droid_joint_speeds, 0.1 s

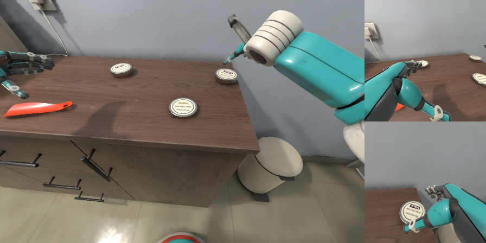R joints 100 33 -75 82 38 -66 107, 551 -102 901, 55 43 -72, 73 -66 16, 63, tips 9 -7 81, 14 70 82, 3 70 83, -8 69 80, -18 66 69. L joints 23 65 33 100 101 -78 35, 359 291 926, 23 -78 -59, -97 -20 -11, 63, tips 10 18 76, 14 -80 76, 3 -80 77, -8 -80 74, -19 -76 62. Torso joints 177. Camera 152 8 1063, 66 6 -75, 9 -100 0

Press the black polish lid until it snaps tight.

[-0.04, 0.52, 0.31, 0.96, 0.03, -0.19, 0.38, 0.00, 0.000, 0.000, 0.000, 0.000, 0.000, 0.000, 0.000, 0.000, 0.000, 0.000, 0.000, 0.000, 0.000, 0.000, 0.000, 0.01, 0.00, -0.01, -0.02, 0.00, 0.00, -0.01, 0.00, 0.000, 0.000, 0.000, 0.000, 0.000, 0.000, 0.000, 0.000, 0.000, 0.000, 0.000, 0.000, 0.000, 0.000, 0.000, 0.000]
